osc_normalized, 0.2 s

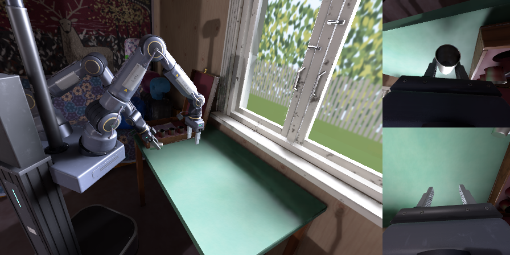R 366 -496 151, 0 0 -100, 58 81 0, 64. L 353 -283 54, 28 -50 -82, 84 54 -4, 41. Base. Camera -489 -783 669, 84 30 -45, 36 -93 6

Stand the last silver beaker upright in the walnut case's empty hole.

[0.000, 0.000, 0.000, 0.000, 0.000, 0.000, -0.17, -0.004, -0.022, 0.027, -0.026, 0.036, 0.064, 0.43, 0.000, 0.000, 0.000]
